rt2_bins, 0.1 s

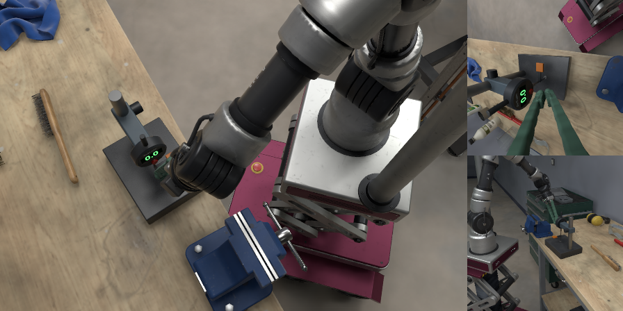R 385 280 154, 44 -16 -89, -81 37 -46, 0. Camera 191 518 907, 10 -38 -92, -96 -27 1

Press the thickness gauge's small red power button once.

0 117 135 140 128 128 128 149
